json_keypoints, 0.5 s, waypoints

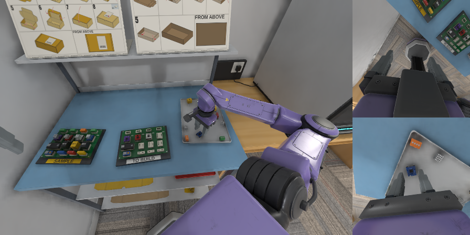R 361 -367 52, 0 0 -100, 100 6 0, 38. L 441 210 309, 0 0 -100, 0 -100 0, 94. Base. Head -35 48. Camera 115 -46 570, 55 -39 -74, -58 -82 0
{"right": {"points": [361.5, -367.7, 172.3, 332.4, -369.1, 52.3, 390.5, -365.6, 52.3]}, "left": {"points": [441.3, 209.7, 429.1, 441.4, 152.7, 309.1, 441.3, 266.7, 309.1]}, "base": [0.0, 0.0, 0.000], "head": [-0.616, 0.835]}

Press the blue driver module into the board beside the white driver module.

{"right": {"points": [360.7, -367.0, 151.9, 332.4, -369.3, 31.7, 390.5, -365.4, 32.1]}, "left": {"points": [441.2, 209.8, 429.1, 441.4, 152.8, 309.1, 441.3, 266.8, 309.1]}, "base": [0.0, 0.1, 0.000]}
